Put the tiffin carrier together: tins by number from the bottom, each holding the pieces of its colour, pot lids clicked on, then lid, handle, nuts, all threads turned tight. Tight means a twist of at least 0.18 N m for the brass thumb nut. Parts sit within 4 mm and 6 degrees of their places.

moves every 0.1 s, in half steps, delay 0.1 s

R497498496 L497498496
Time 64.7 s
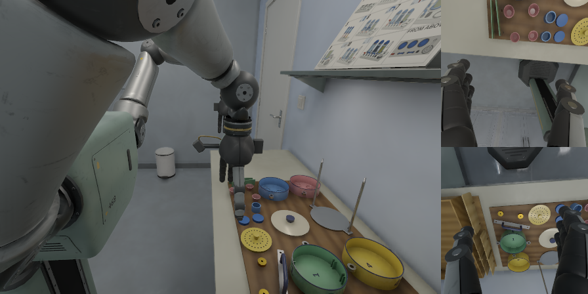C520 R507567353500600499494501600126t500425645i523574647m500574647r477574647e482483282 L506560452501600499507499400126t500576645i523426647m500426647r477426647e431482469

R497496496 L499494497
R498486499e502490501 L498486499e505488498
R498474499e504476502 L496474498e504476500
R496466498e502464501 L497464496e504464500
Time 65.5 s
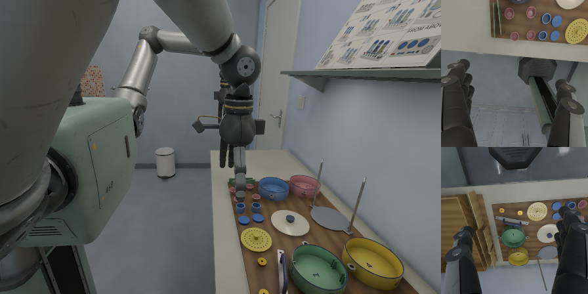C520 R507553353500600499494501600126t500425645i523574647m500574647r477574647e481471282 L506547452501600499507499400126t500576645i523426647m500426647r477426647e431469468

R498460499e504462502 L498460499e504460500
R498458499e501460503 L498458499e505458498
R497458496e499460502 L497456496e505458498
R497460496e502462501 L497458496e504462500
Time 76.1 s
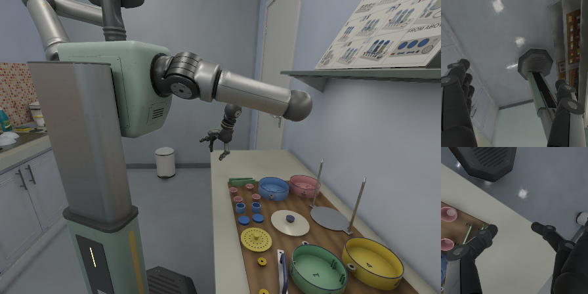C520 R498596476472595513435471570052t500464645i523603629m500534646r477603629e557523406 L363515546501600500594499466126t500576645i523426647m500426647r477426647e317437485

R545524444493506483500e500488460 L499498497
R542520445493504483500e500484464
R538516450494502486500e498484468
R534512454495502487500e497482474
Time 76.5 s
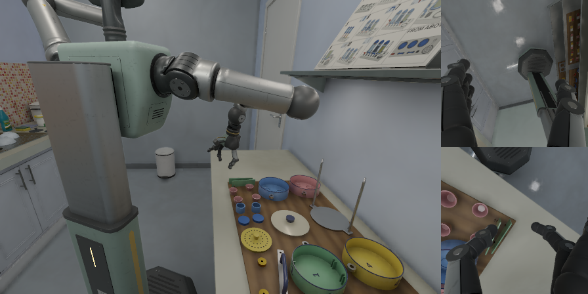C520 R507600466483598510435482573052t500464645i523603629m500534646r477603629e557520399 L363515546501600500594499466126t500576645i523426647m500426647r477426647e317437485

R531508459495500487500e499482479
R526506464495500488500e499488484
R522504468495500491500
R517502475495500491500
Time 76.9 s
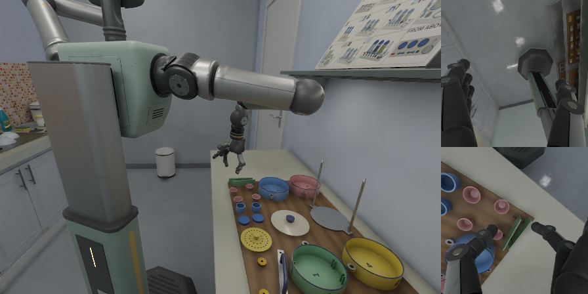C520 R514602456492600506434491574052t500464645i523603629m500534646r477603629e557514393 L363515546501600500594499466126t500576645i523426647m500426647r477426647e317437485

R514500480
R509500486497500496500
R504500491
hold
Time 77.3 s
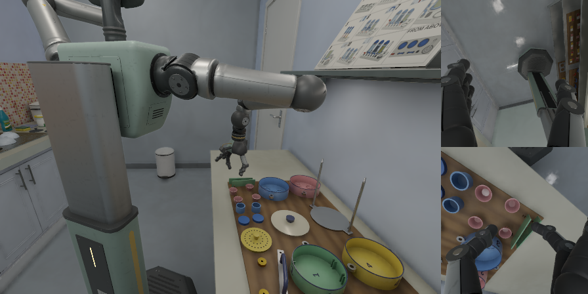C520 R517603454496600504433494574052t500464645i523603629m500534646r477603629e557513392 L363515546501600500594499466126t500576645i523426647m500426647r477426647e317437485

R499500497501500498500
hold
hold
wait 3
R497496496
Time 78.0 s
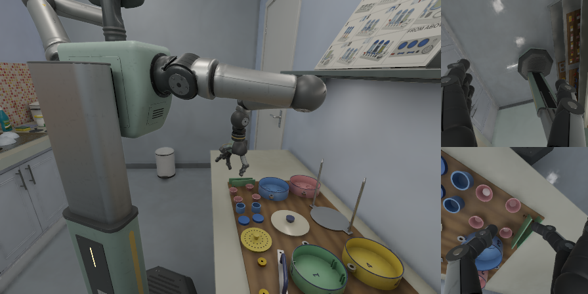C520 R517603453497600504433495574052t500464645i523603629m500534646r477603629e557513392 L363515546501600500594499466126t500576645i523426647m500426647r477426647e317437485

hold
hold
hold
R498516499t500501500m500499500
R496536498500502500500t500505499i500498502m500493499r500498502
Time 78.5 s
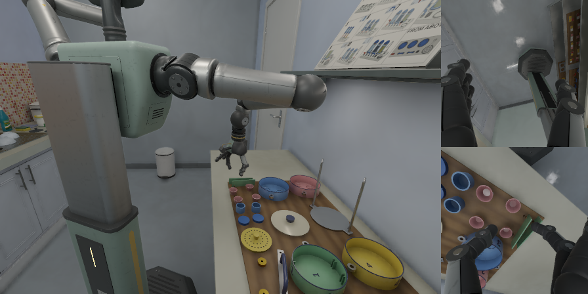C520 R517603453497600504433495574052t500464645i523603629m500534646r477603629e557512391 L363515546501600500594499466126t500576645i523426647m500426647r477426647e317437485

R495554497500504500500t500502500i500500501m500499500r500500501
R493564496500504500500t500505499i500499501m500494499r500499501
R495554497t500499500i500500499m500502501r500500499
R495536496500502500500t500499500
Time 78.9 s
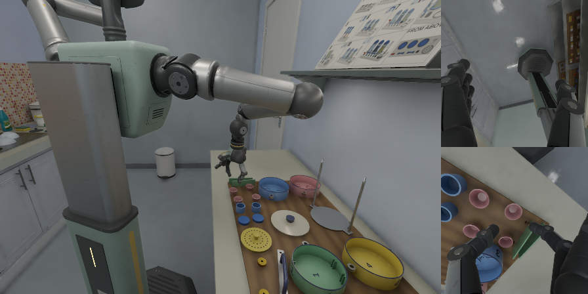C520 R516614453497600504435495576046t500467645i523602630m500530646r477602630e556519393 L363515546501600500594499466126t500576645i523426647m500426647r477426647e317437485

R497518496i500503497r500503497
Ri500502498r500502498
hold
R498498499
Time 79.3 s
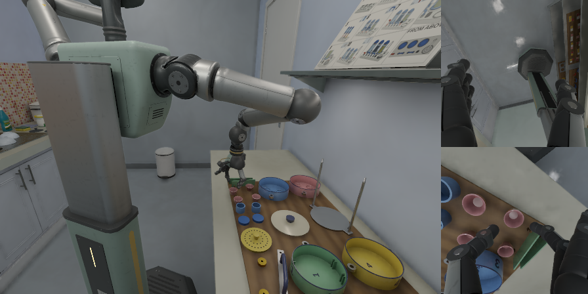C520 R515619453496600504436495576048t500466645i523598633m500532647r477598633e556521393 L363515546501600500594499466126t500576645i523426647m500426647r477426647e317437485

R498502499
R500520500i500503498r500503498
R500538500
R498542499i500504496r500504496
R498534499i500503497r500503497
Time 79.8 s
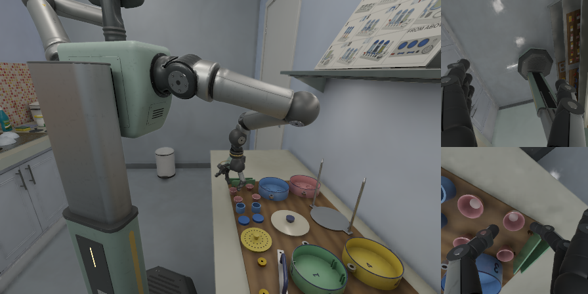C520 R516623453496600504436495576048t500466645i523600632m500532647r477600632e555524393 L363515546501600500594499466126t500576645i523426647m500426647r477426647e317437485

R498520499
hold
hold
hold
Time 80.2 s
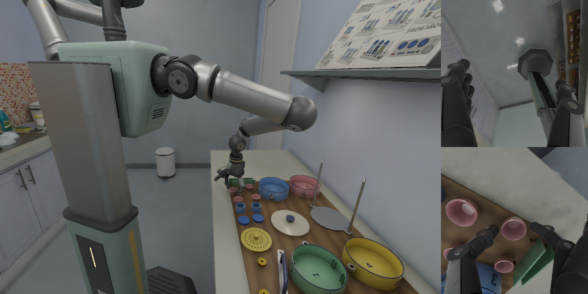C520 R515629453496600504436495576048t500466645i523602629m500532647r477602629e554527393 L363515546501600500594499466126t500576645i523426647m500426647r477426647e317437485

Rt500503500m500496500
Rt500507500m500493500
Rt500510500m500490500
Rt500512500m500489500
Rt500503500i500499501m500495499r500499501
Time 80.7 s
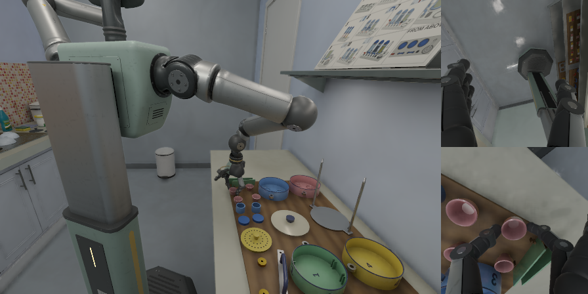C520 R515628453496600504436495576033t500473645i523602629m500525647r477602629e554527393 L363515546501600500594499466126t500576645i523426647m500426647r477426647e317437485

Rt500502499i500495504m500493498r500495504
Ri500494505m500493497r500494505
Rt500506499i500494505m500491498r500494505
Rt500507499i500494505r500494505
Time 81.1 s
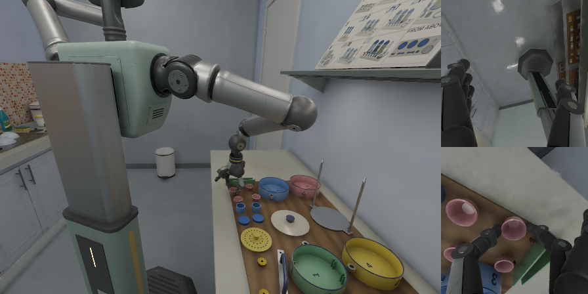C520 R515628453496600504436495576033t500472645i523598633m500523646r477598633e554527393 L363515546501600500594499466126t500576645i523426647m500426647r477426647e317437485

Ri500494505r500494505
Ri500493505r500493505
R501488498i500496503r500496503
R504470500
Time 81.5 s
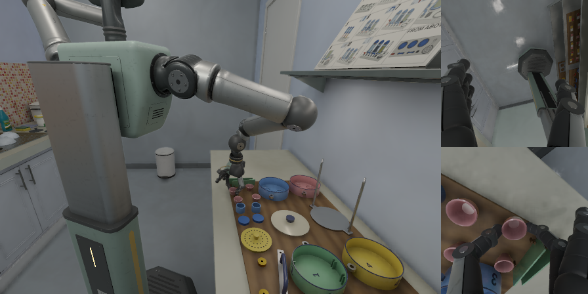C520 R515628453496600504436495576032t500474645i523591638m500524647r477591638e554527393 L363515546501600500594499466126t500576645i523426647m500426647r477426647e317437485

R520452501
R545442500
R568442502500502500500
R583454503500506500500i500501499r500501499
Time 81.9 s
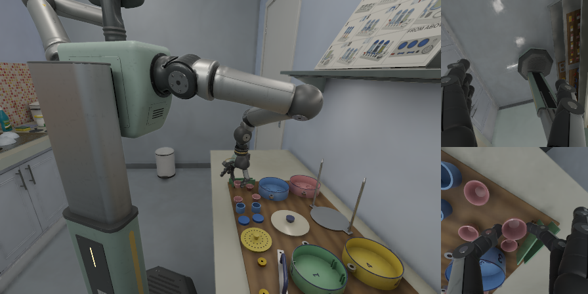C520 R523618454497600504436495576032t500474645i523590639m500524647r477590639e556519392 L363515546501600500594499466126t500576645i523426647m500426647r477426647e317437485

R596468504500510500500
R600482504500512500500
R602488505500514500500i500498501r500498501
R599492506500514500500
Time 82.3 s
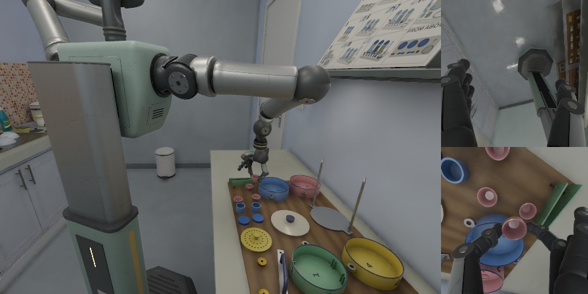C520 R547612456497600504443495582032t500474645i523590639m500524647r477590639e556506388 L364515546501600500594499466126t500576645i523426647m500426647r477426647e317437485

R600494504501514498500
R600494504501514498500i500497501r500497502
R600496504501512498500
R602498505501512498500
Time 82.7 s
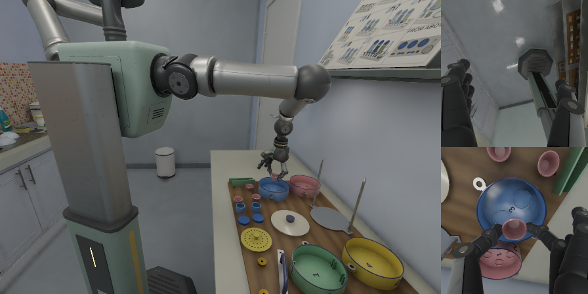C520 R567611457497600505451495587032t500474645i523587640m500524647r477588640e557506388 L364515546501600500594499466126t500576645i523426647m500426647r477426647e317437485

R600500504500512500500
R596504504498510499500
R581510502499510497500
R558514499499508497500
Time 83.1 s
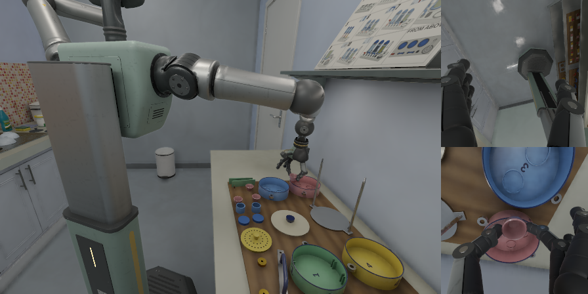C520 R589612459497600505458494591032t500474645i523586640m500524647r477587641e557515394 L364515546501600500594500466126t500576645i523426647m500426647r477426647e317437485

R532510498
R512502499501502498500
hold
hold
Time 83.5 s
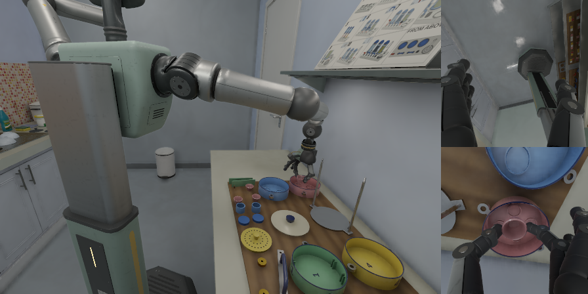C520 R595614459498600505461494592032t500474645i523586640m500524647r477586641e557521398 L364515546501600500594500466126t500576645i523426647m500426647r477426647e317437485

R496498498
hold
R497502501
R495518502
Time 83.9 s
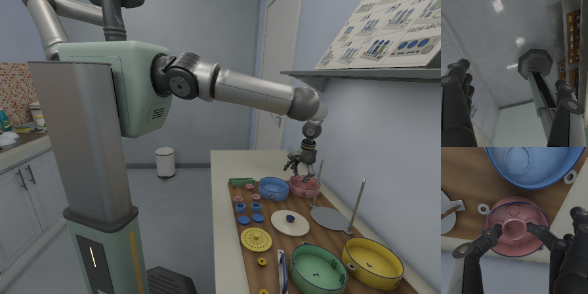C520 R595614459498600505461495592032t500474645i523586640m500524647r477586641e557521398 L364515546501600500594500466126t500576645i523426647m500426647r477426647e317437485

R490536502
R491546500
R496546500
R497534501
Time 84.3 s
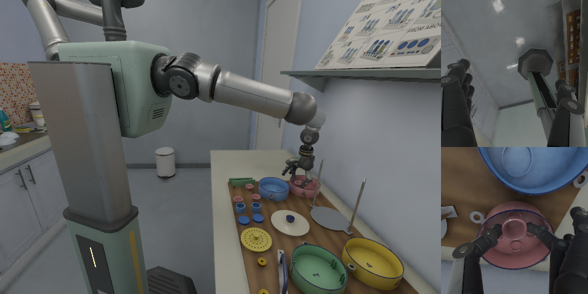C520 R594622459498600505461495592032t500474645i523586640m500524647r477586641e556524399 L364515546501600500594500466126t500576645i523426647m500426647r477426647e317437485

R498520499
R499506497
R497500496
hold
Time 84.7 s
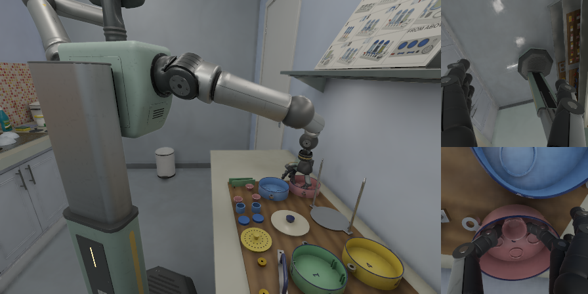C520 R594627460498600505461494592032t500474645i523586640m500524647r477586641e556527401 L364515546501600500594500466126t500576645i523426647m500426647r477426647e317437485

hold
Rt500504499m500493498
R498496499t500501500m500498500
Rt500499500m500501500
hold
Rt500499500m500501500
R498494499t500499500
R496480498t500497500m500503500
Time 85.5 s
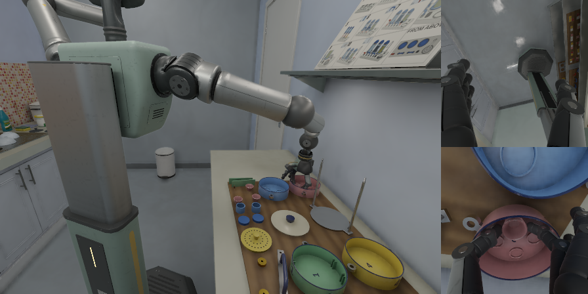C520 R594627460498600505461494592035t500473645i523586640m500526647r477586641e556527401 L364515546501600500594500466126t500576645i523426647m500426647r477426647e317437485

R496464498t500496500
R489454495500498500500
R479450492500496500500t500499500i500508495r500508495
R454458484500488500500i500512492m500500499r500512492
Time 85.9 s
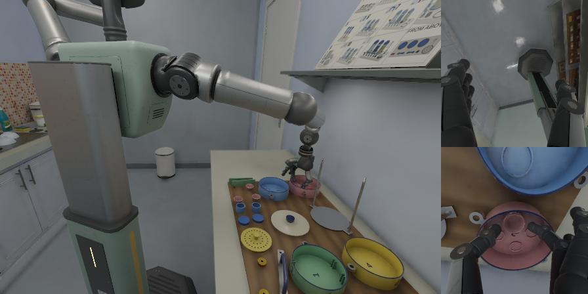C520 R594620459498600505461495592041t500470645i523586640m500528647r477586641e556523399 L364515546501600500594500466126t500576645i523426647m500426647r477426647e317437485

R431468477500482500500i500512492r500511492
R415480470500478500500i500509493r500507494
R408488466500476500500r500504496
R405494467502476501500i500504497
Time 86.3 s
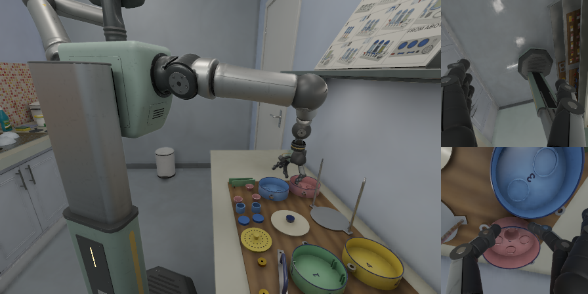C520 R580614454498600504450495586041t500469645i523599632m500528647r477597634e557510389 L364515546501600500594500466126t500576645i523426647m500426647r477426647e317437485

R405500467501474503500r500508493
R407506468499474502500
R407512468500476500500r500506494
R411516468500476500500r500502498
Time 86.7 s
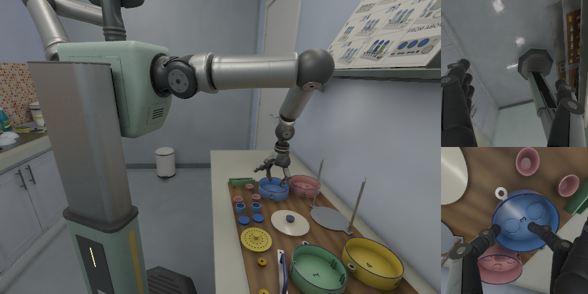C520 R560614447497600504434495575041t500469645i523603629m500528647r477601631e555496385 L364515546501600500594500466126t500576645i523426647m500426647r477426647e317437485

R417520469500478500500
R436518476500484500500r500503498
R457512483501488503500
R476506490r500501498
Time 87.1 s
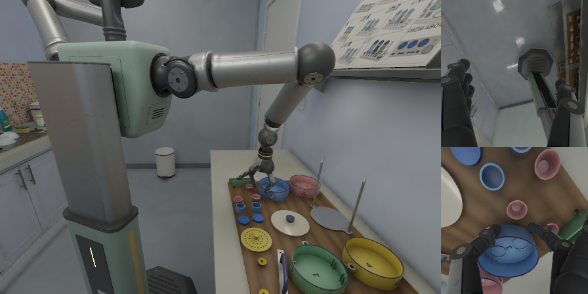C520 R542618440497600503422495563041t500469645i523603629m500528647r477602630e555494385 L363515546501600500594500466126t500576645i523426647m500426647r477426647e317437485

R493502496500498500500
hold
Rr500500501
R498502499t500499499m500502500r500501500
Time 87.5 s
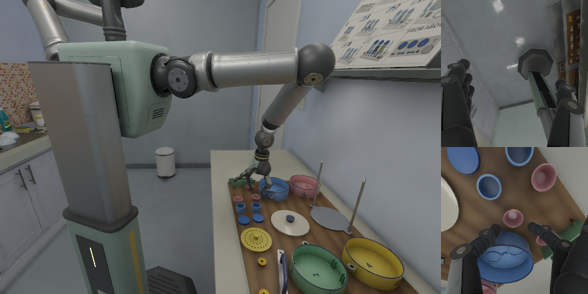C520 R540619440496600503421495561041t500469645i523603629m500528647r477602629e555494385 L364515546501600500594500466126t500576645i523426647m500426647r477426647e317437485

R498520499t500497499m500504500
R500538500
R500542500t500497500
R500536500
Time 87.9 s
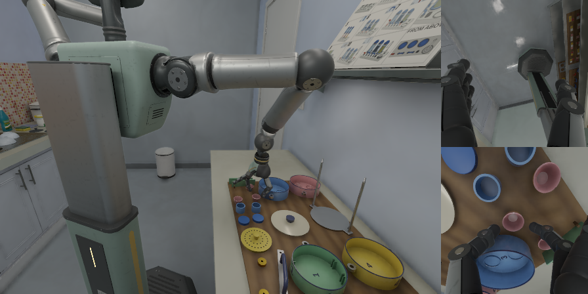C520 R540624440496600503421495561046t500468645i523603629m500531647r477602630e556499385 L363515546501600500594499466126t500576645i523426647m500426647r477426647e317437485

R498520499
hold
hold
hold
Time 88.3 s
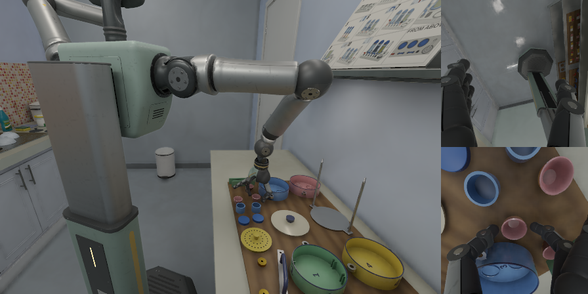C520 R540629440496600503421495561048t500466645i523603629m500532647r477602630e556503386 L364515546501600500594500466126t500576645i523426647m500426647r477426647e317437485

hold
Rt500503500m500497500
Rt500507500m500493500
R498496499t500510500m500490500
Rt500512500m500489500
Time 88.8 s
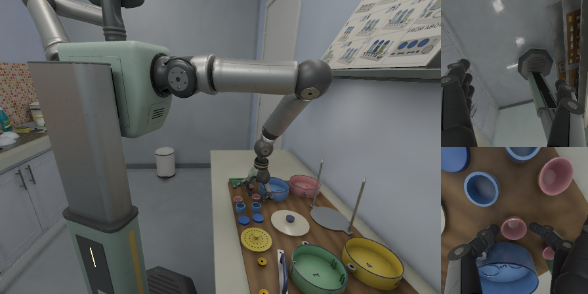C520 R540629440496600503421495561044t500468645i523603629m500530647r477602630e556503386 L364515546501600500594500466126t500576645i523426647m500426647r477426647e317437485

Rt500503499i500499501m500496499r500500499
Rt500503499i500496503m500494498r500497502
R499496497i500494505r500496504
R499478497500502500500t500506499i500494505m500491498r500497503
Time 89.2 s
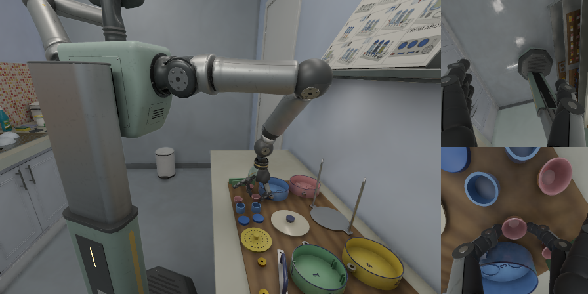C520 R540628440496600503421495561033t500473645i523600631m500524646r477597634e556503386 L364515546501600500594500466126t500576645i523426647m500426647r477426647e317437485

R503456499i500494505r500498501
R521434503500508500500i500494505
R541426507500514500500
R562442515500516500500i500498501m500492498r500502499
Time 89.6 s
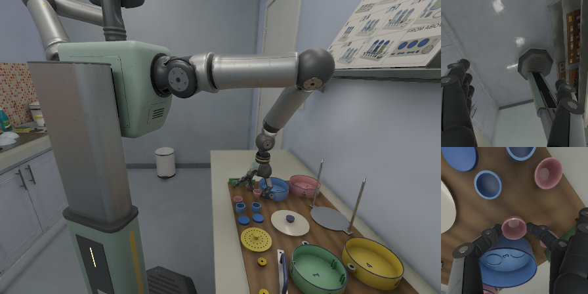C520 R544618441496600503424495565032t500474645i523594637m500524647r477591638e555492385 L364515546501600500594500466126t500576645i523426647m500426647r477426647e317437485

R577464524500518500500
R589482532500518500500
R592494536500516500500
R593500537500518500500
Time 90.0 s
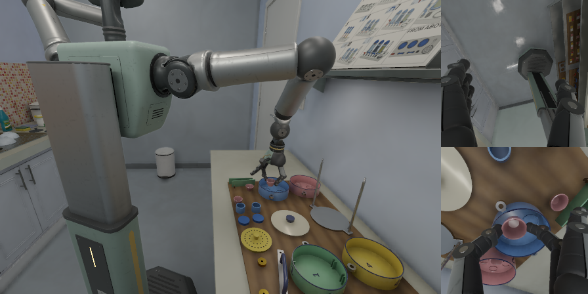C520 R561611447496600504433495574032t500474645i523588640m500524647r477593637e555495385 L363515546501600500594499466126t500576645i523426647m500426647r477426647e317437485

R596502536500518500500
R595502533501518498500
R593502532499520497500
R593504532499520497500
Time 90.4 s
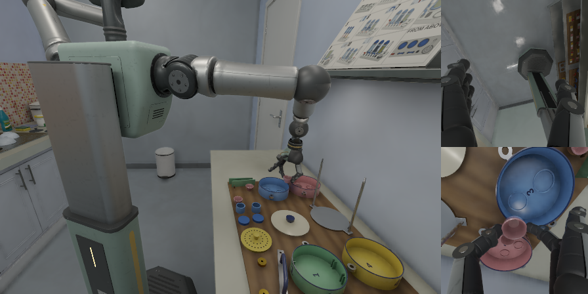C520 R583612455497600505445494583032t500474645i523588641m500524647r477594637e557514392 L364515546501600500594500466126t500576645i523426647m500426647r477426647e317437485

R592508534499518497500
R585508530499518497500
R575508528498516499500
R565504523499512497500e500506596
